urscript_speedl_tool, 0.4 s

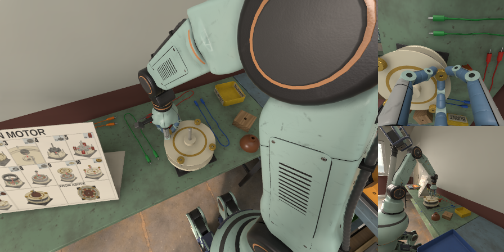R -79 519 337, 1 100 0, -8 0 100, 19, tips 0 -17 146, 15 9 146, -15 9 146. Base. Head -25 55. Camera 623, 0 82 57, 100 0 0

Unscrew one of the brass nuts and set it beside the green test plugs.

speedl(in_tool([-0.001, -0.001, -0.001, 0.00, 0.01, -2.12]), a=5)
rq_move(247)
set_thumb([0.000, 0.000, 0.000])
set_index([0.000, 0.000, 0.000])
set_middle([0.000, 0.000, 0.000])
set_base([0.000, 0.000, 0.000])
set_head([0.00, 0.00])
